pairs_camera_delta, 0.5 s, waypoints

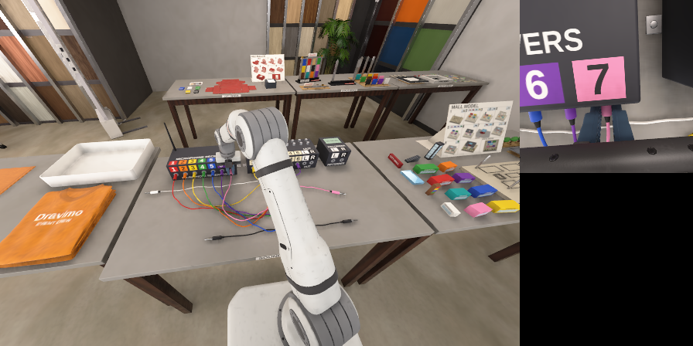R -147 -6 879, -2 65 76, 99 -9 10, 13. Base. Camera 1491, 0 -74 -68

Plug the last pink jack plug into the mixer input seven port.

position x=+0 y=+0 z=-2 rotation rx=+0.2 ry=+0.1 rz=+0.0 grip=+11 | base forward=+0 left=+0 turn_left=+0.0
